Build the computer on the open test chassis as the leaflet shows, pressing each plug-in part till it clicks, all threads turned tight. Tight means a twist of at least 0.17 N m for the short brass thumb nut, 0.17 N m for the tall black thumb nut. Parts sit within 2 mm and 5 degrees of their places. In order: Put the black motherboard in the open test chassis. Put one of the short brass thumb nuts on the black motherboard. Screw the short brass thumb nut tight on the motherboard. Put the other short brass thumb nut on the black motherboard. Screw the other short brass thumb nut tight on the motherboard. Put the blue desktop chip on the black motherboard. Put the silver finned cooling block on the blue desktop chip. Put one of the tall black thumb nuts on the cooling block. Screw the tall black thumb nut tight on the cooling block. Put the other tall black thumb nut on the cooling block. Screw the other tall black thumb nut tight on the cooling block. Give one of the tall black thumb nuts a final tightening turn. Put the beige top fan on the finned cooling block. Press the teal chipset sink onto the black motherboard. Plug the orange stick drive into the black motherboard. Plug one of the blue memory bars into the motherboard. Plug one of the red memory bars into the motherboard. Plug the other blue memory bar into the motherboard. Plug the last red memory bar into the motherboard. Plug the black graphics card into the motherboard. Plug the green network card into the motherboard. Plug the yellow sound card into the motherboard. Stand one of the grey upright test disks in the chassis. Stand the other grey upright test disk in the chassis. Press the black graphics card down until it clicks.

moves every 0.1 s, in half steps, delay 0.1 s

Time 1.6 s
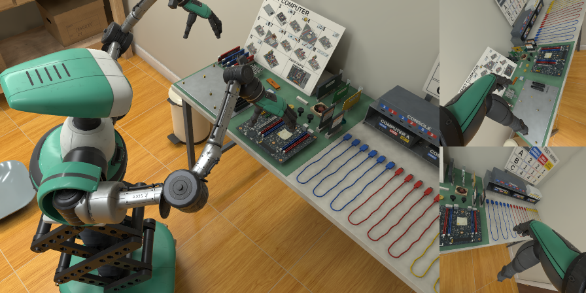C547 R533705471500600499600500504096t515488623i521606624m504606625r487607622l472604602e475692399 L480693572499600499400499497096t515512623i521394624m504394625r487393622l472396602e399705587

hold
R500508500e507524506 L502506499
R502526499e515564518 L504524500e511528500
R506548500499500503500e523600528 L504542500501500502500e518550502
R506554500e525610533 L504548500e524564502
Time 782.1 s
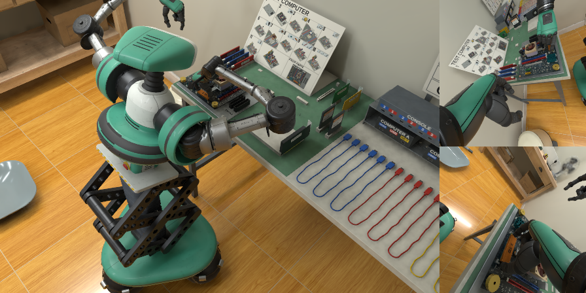C547 R479763573520598509435506576045t516506624i514586625m507545563r490543555l478542551e544714490 L448728646499600498406500535028t515483624i515423626m507457574r490460566l479461559e362716621

R497502503
R498502505
R497502503t500516500
R496504501501500502500
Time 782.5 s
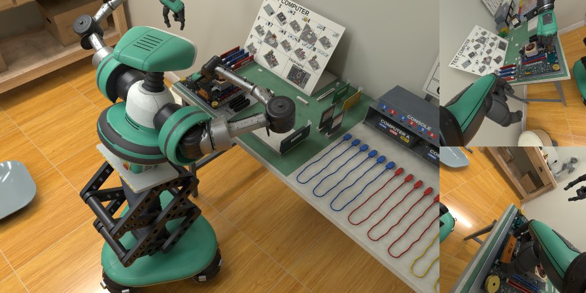C547 R479763574520598509435506576046t516504624i515585625m507545563r490543555l478542551e544714491 L448728646499600498406500535028t515483624i515423626m507457574r490460566l479461559e362716621

R498504501504500505500
R499504498505500507500
R500504500504500505500i502488500
R502502499506500504500
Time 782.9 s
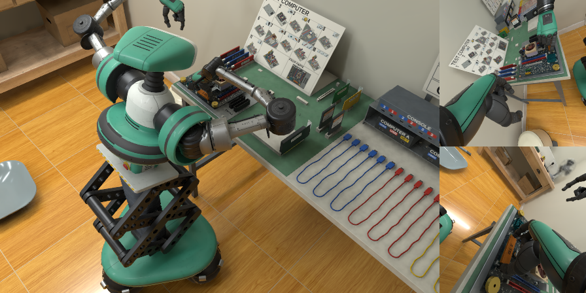C547 R479763574516598511435502576046t515503624i514584625m507545563r490543555l478542551e545716489 L448728646499600498406500535028t515483624i515423626m507457574r490460566l479461559e362716621

R499502498506500504500
R499504496504500505500
hold
R499502498503498501500
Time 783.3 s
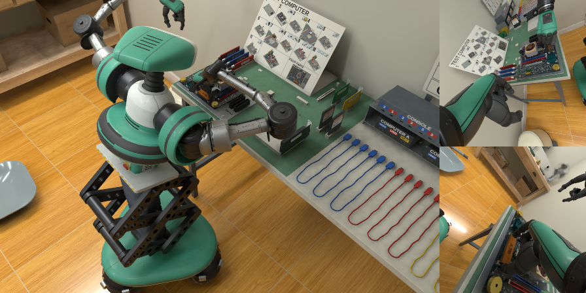C547 R479763574514598515435497576046t514504624i515585626m507545563r490543555l478542551e546718486 L448728646499600498406500535028t515483624i515423626m507457574r490460566l479461559e362716621

R500502500
R503502501
R502502499498500501500
R501502497497500499500
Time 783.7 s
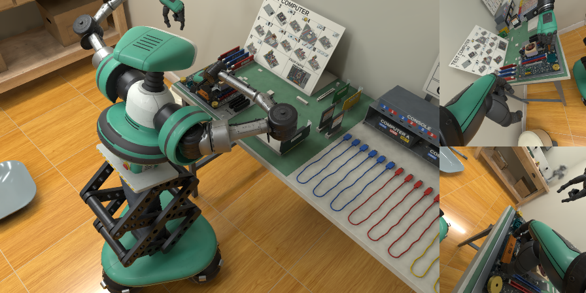C547 R479763574514598516435497576046t514505624i515585626m507545563r490543555l478542551e546718486 L448728646499600498406500535028t515483624i515423626m507457574r490460566l479461559e362716621

hold
hold
R500500500
Rt503515500i501485499
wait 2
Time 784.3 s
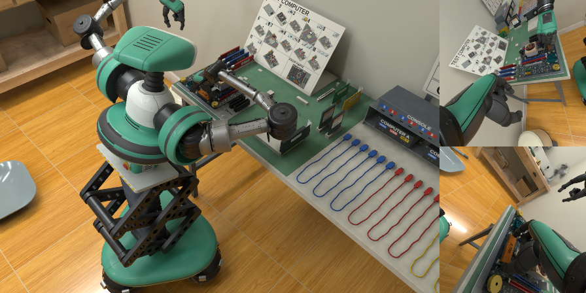C547 R479763574514598514435498576045t515505624i515586626m507545563r490543555l478542551e545718486 L448728646499600498406500535028t515483624i515423626m507457574r490460566l479461559e362716621

R500500500
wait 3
Rt501514500i501486500
Rt500507500i500493500
R499502498t500499500i500501500
hold
Rt500498500i500501500
Rt500498500i500502500
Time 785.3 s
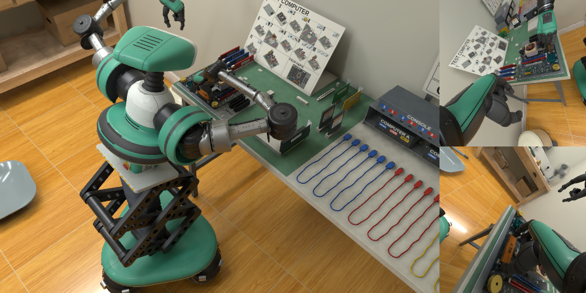C547 R479763573514598515435498576049t515502624i515588626m507545563r490543555l478542551e546718486 L448728646499600498406500535028t515483624i515423626m507457574r490460566l479461559e362716621

Rt500497500i500503500
Rt501497500i501504500
Rt501499500i501504500
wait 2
R500498500
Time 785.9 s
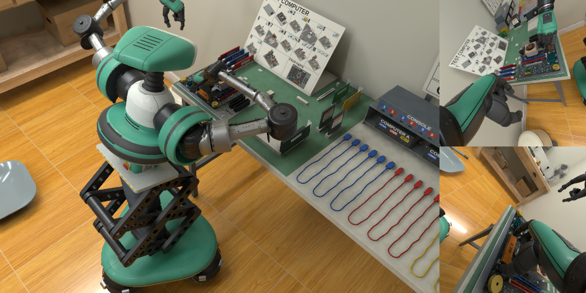C547 R479763573514598515435498576053t516501624i516593626m507545563r490543555l478542551e546718486 L448728646499600498406500535028t515483624i515423626m507457574r490460566l479461559e362716621

R500496500i500499500
R500492500501500497500
R499488498502500495500t499501500i499500500m500499507r500499504l500498504
R500486496503502492500t499506500i499495500m500499512r500497511l501497509
R500488496503502492500t499512500i500489500
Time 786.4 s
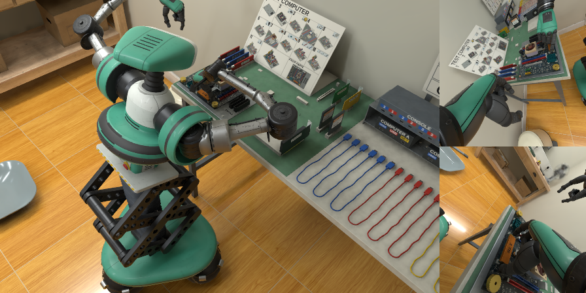C547 R479761573517597516435499576050t515502624i515591626m507543569r490541560l478540555e545716486 L448728646499600498406500535028t515483624i515423626m507457574r490460566l479461559e362716621

R500490496505502492500t499512500i500489500r500499506
R500494496505500492500t500506500i500495500
R500496496504500494500t500504500i500496500m500500499l500500499
Rt501500500m499500500l500499500
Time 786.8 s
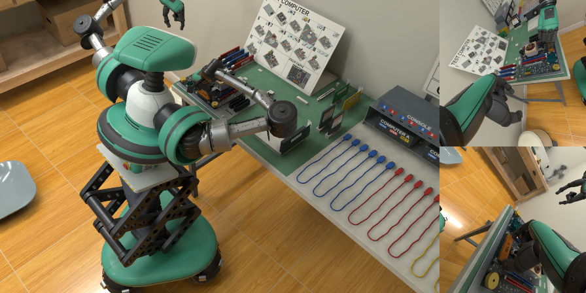C547 R480760572522596519435500576035t515513624i515581626m507544574r490540566l479539560e545715486 L448728646499600498406500535028t515483624i515423626m507457574r490460566l479461559e362716621

Rt500503500i500496500l500499500
Rt500501500l500500501
Rt500508499i501492499m500500498r500500498l500501499
Rt500501500i500498500m501500500r499500500l500501500
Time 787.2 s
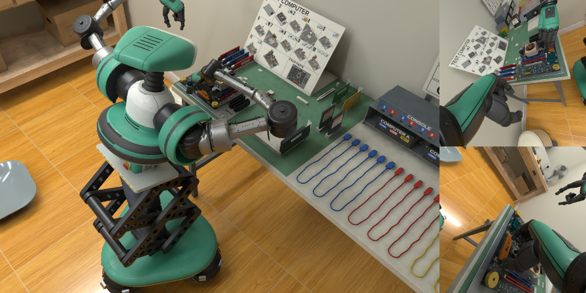C547 R480760572523596519435500576029t515516624i515576625m506544574r490540566l479539560e545715485 L448728646499600498406500535028t515483624i515423626m507457574r490460566l479461559e362716621

Ri500501500
Rt500498500m500500501r500500501
hold
R500504500
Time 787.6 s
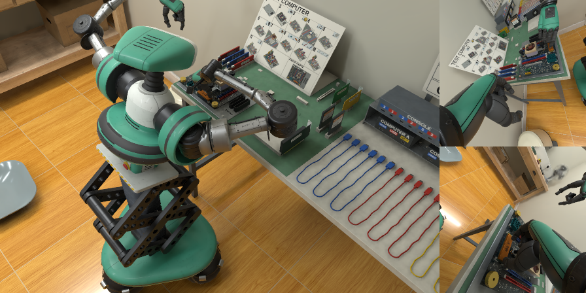C547 R480760572523596519435500576029t515516624i515577625m506544574r490540566l478539560e545715485 L448728646499600498406500535028t515483624i515423626m507457574r490460566l479461559e362716621

R500510500
R500514500
R499514498
R499518498
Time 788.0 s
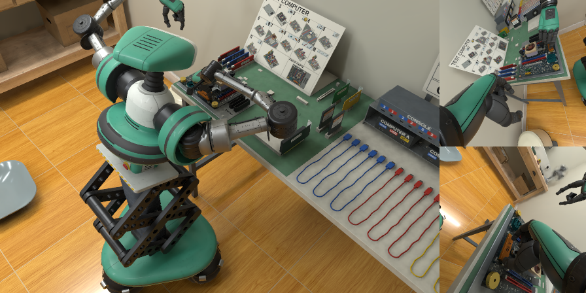C547 R480761573522595520435499576029t515517624i515577625m506544574r490540566l478539560e545715485 L448728646499600498406500535028t515483624i515423626m507457574r490460566l479461559e362716621

R502518499
R502518499
R502518499t501500501i501502501
R502520499
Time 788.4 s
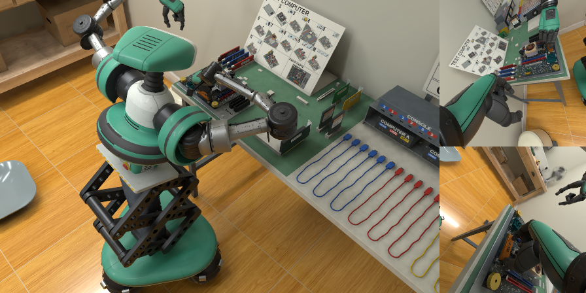C547 R479761572522595521435498576029t514516624i514576625m506544574r490540566l478539560e545716485 L448728646499600498406500535028t515483624i515423626m507457574r490460566l479461559e362716621

Ri502502501
Ri502503501
hold
Rt502501500
Ri503503501
Ri503504502
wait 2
R502516499
R500508500i503505501
R500498500t502500500
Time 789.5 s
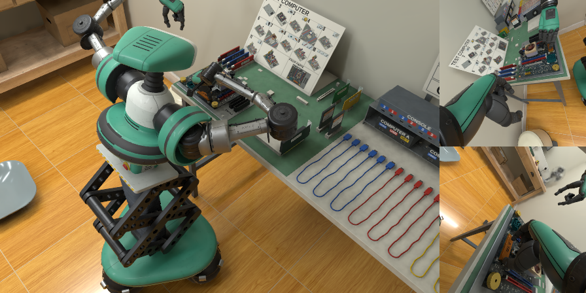C547 R480761572522595521435498576028t515517625i515576626m506544574r490540566l478539560e545716485 L448728646499600498406500535028t515483624i515423626m507457574r490460566l479461559e362716621

R500490500
R501474504t499500500
R507452512i499500499
R518444532i498497499
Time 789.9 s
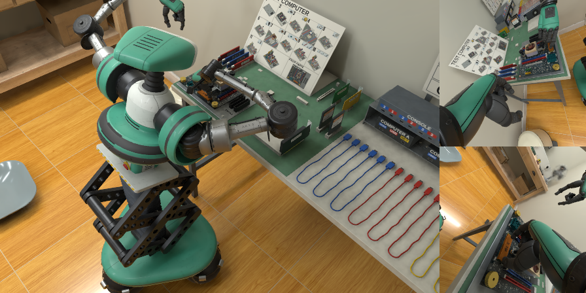C547 R480756574522595519435500576031t516517625i517580626m506544574r490540566l478539560e545714486 L448728646499600498406500535028t515483624i515423626m507457574r490460566l479461559e362716621

R532448556i498497499
R540458566
R536464561e490488531
R528472545e491486522
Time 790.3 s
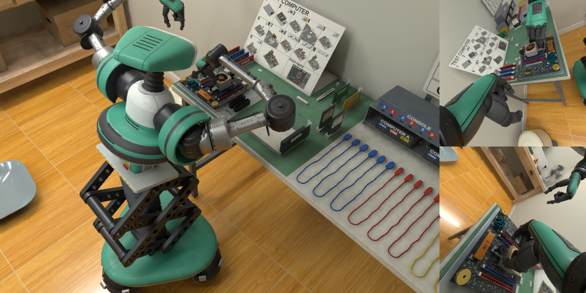C547 R487747584522596519435500576029t515517625i515578626m506544574r490540566l478539560e543711492 L448728646499600498406500535028t515483624i515423626m507457574r490460566l479461559e362716621

R517480528
R509490514
hold
hold
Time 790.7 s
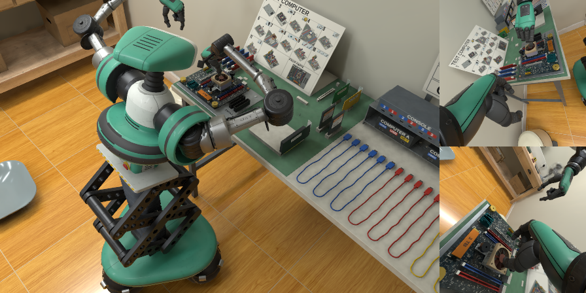C547 R490744590523596519435500576029t515517625i515578626m506544574r490540566l478539560e542710494 L448728646499600498406500535028t515483624i515423626m507457574r490460566l479461559e362716621

hold
hold
Rt500496500i500505501m500500505
R500500500t500487501i503511501m499505523
Rt500480500i506522500m499528544
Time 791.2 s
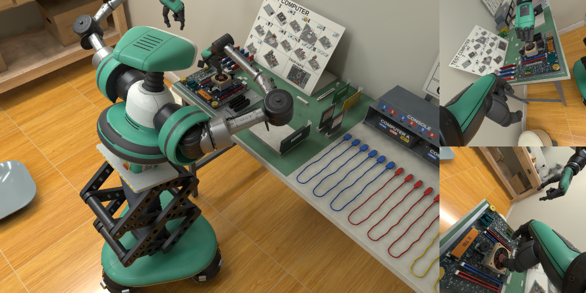C547 R490744590523595519435500576036t515512625i516583626m506543582r490540566l478539560e542710494 L448728646499600498406500535028t515483624i515423626m507457574r490460566l479461559e362716621

Rt500478499i507520499m500551544
Ri505513498m501557526
Rt500490498i503507498
hold
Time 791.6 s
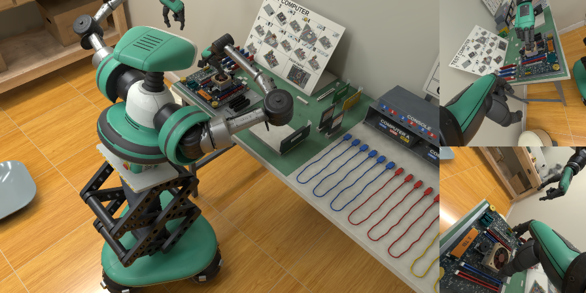C547 R490744590523595519435500576096t515490624i523601626m506602626r490540566l478539560e542710494 L448728646499600498406500535028t515483624i515423626m507457574r490460566l479461559e362716621

hold
R500490500t500504501i500498500m500497500
R501480502t500510501i500492500m500491499
R505470513499500503500t500514501i500490500m500489500
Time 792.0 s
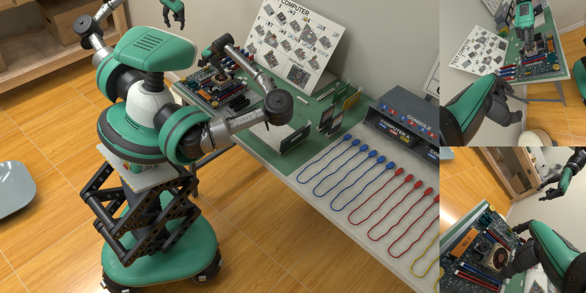C547 R490742590523595519435500576093t515493624i523599626m506601625r490540566l478539560e542709494 L448728646499600498406500535028t515483624i515423626m507457574r490460566l479461559e362716621

R513470529500500504500t500513500m500488500
R527490560498500507500t500511500i501492499m500488500
R541518585497500508500t500513500i500489500m500488500
R550536603495500510500t500514500i500489500m500488500e477528570
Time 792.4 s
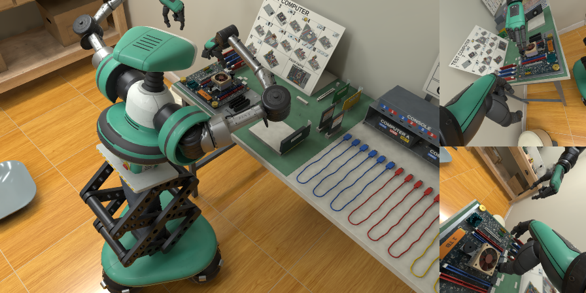C547 R496741603518597517435498576059t515511624i524584626m506584625r490540566l478539560e540711502 L448728646499600498406500535028t515483624i515423626m507457574r490460566l479461559e362716621

R551538607495500510500t500512500i500488500m500488500e471530575
R548536604497500510500t500510500i500488500m500488500e463530578
R543538593497498510500t500509500i500488500m500488500e459530573
R531542565t500509500i500488500m500488500
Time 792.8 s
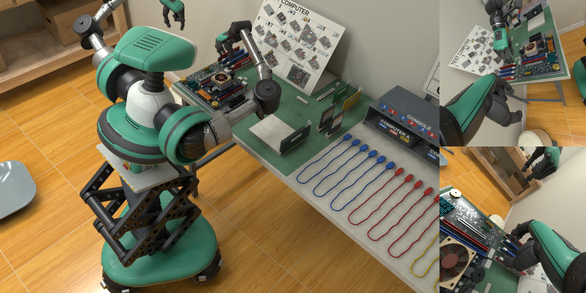C547 R504748622511598514435497576034t515522625i524571626m506571625r490540566l478539560e533717518 L448728646499600498406500535028t515483624i515423626m507457574r490460566l479461559e362716621

R517548534501500502500t500509500i500494500m500495500
R507540512t500503500i500494500m500495500
R503528503t500501500i500499500m500499500
R500514500t500503499i500496499m500496499l501500499
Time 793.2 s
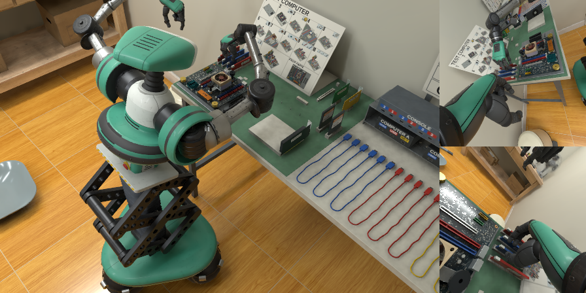C547 R507757626510599514435496576020t515529625i524563626m506563625r490540566l478539560e531722521 L448728646499600498406500535028t515483624i515423626m507457574r490460566l479461559e362716621

Rt500502500i500499500m501499500l501500500
Rt500503499i500497499m500498499
Rt501508498i499496499m500496499r500501498l500500498
Rt500500501i500501500m500501500r500500501l500499500
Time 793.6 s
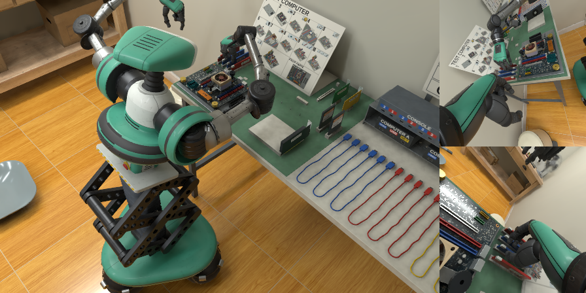C547 R507757626510599514435496576010t516535623i523559625m506560624r490540565l479539558e531722521 L448728646499600498406500535028t515483624i515423626m507457574r490460566l479461559e362716621

Rt500498501i500502501m500502501r500500501l500500501
Rr500500501
hold
R500500500
R498504501498500501500
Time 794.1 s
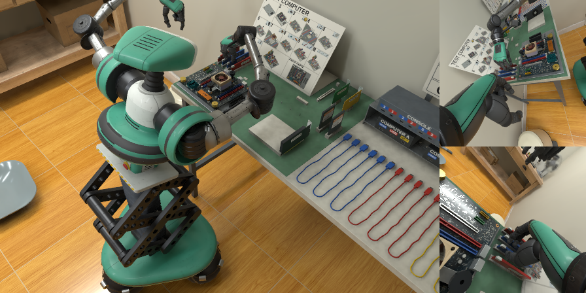C547 R507757626510599514435496576016t515531625i523562626m506563625r490540566l479539560e531722521 L448728646499600498406500535028t515483624i515423626m507457574r490460566l479461559e362716621

R498510501497498499500
R498518501
R499522503
R498520501
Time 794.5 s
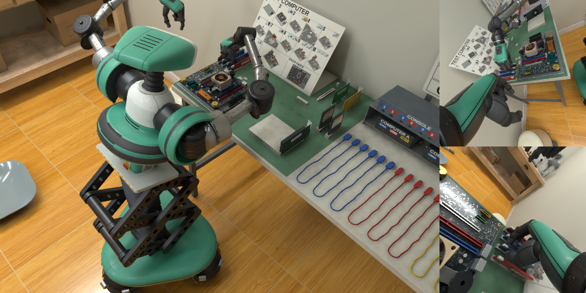C547 R506760627510599513434497575016t515531625i523562626m506563625r490540566l479539560e531724522 L448728646499600498406500535028t515483624i515423626m507457574r490460566l479461559e362716621

R500514500
R500508500
hold
R500504500
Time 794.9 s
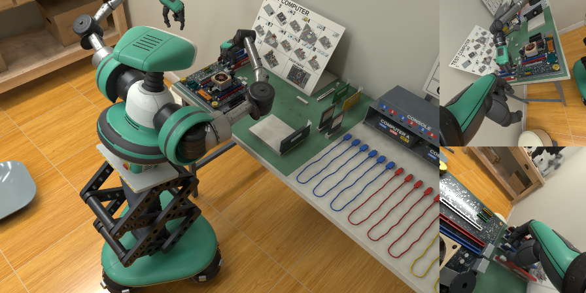C547 R506762627510599513434497575016t515531625i523562626m506562625r490540566l479539560e531724522 L448728646499600498406500535028t515483624i515423626m507457574r490460566l479461559e362716621

Rt500504500i500496500m500498500
Rt500506500i500494500m500496500
Ri500494500
Rt500505500i500494500m500496501
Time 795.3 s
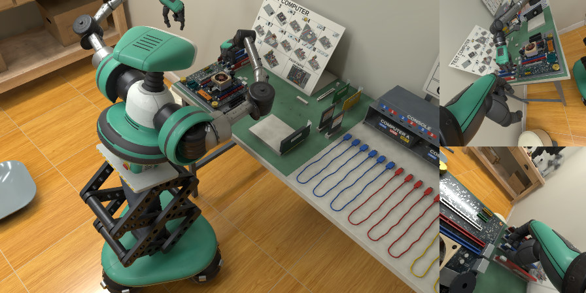C547 R506762627510599514434497575007t515536625i523557626m506558625r490540566l479539560e531725522 L448728646499600498406500535028t515483624i515423626m507457574r490460566l479461559e362716621

Rt500505500i500494500m500496501
Rt500500499i500498499m500496500
hold
Rt500509497i499494498m500498499r500500499l500500499
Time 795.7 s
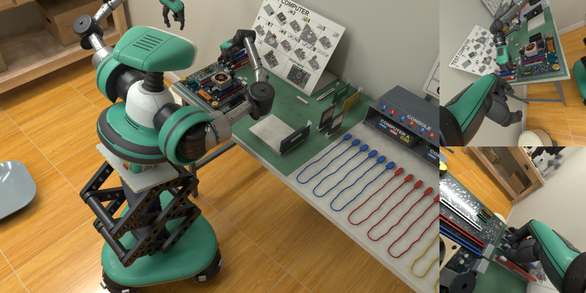C547 R506762627510599513434497575004t515535624i524555625m506554625r490540566l479539560e531725522 L448728646499600498406500535028t515483624i515423626m507457574r490460566l479461559e362716621

Rt501516495i499492498m500497498r500500497l500500497
Rt502520494i498490497m500495497
Rm500494497r500500497l501500497
Ri497489496m500493497r500500497l501501498
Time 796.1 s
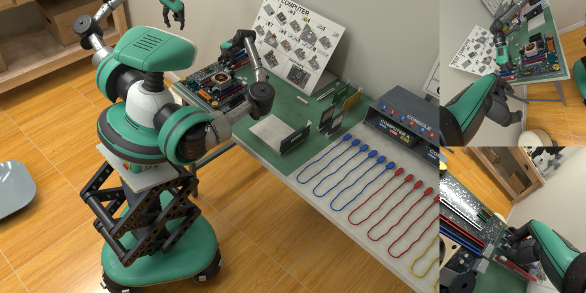C547 R506762627510599513434497575001t515539624i525554626m506555625r490540563l479539557e531725522 L448728646499600498406500535028t515483624i515423626m507457574r490460566l479461559e362716621

Rr500500497l501501498
Rr500500497l500500498
hold
R499502498r500501497l500500498
R499494498
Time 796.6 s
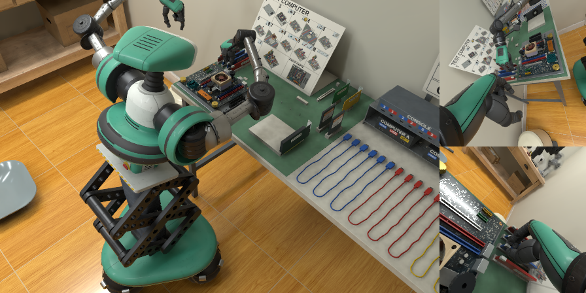C547 R506762627510599513434497575001t515539625i525554626m507555625r490540559l479540554e531724522 L448728646499600498406500535028t515483624i515423626m507457574r490460566l479461559e362716621

R499482498
R499458496r499501498l500501498
R496436489e499464498
R491422465501500497500e514456475
